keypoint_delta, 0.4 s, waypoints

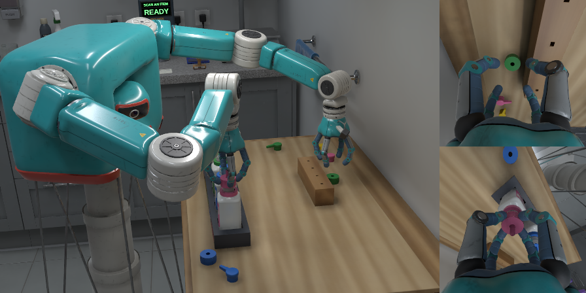R -8 560 1163, 1 100 0, -23 0 97, 30, tips 0 -22 122, 21 0 122, 0 21 122, -22 0 122. L 286 645 1439, 0 100 0, -60 0 -80, 60, tips 0 37 123, 36 0 123, 0 -37 123, -37 0 123. Base. Camera 730, -2 38 92, 100 5 0

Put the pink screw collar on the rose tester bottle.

R500502500502500493497500506t500496500i504500500m500504500r496500500 L501499497500501507495501500t500500500i501500500m500500500r500500500 B500500500
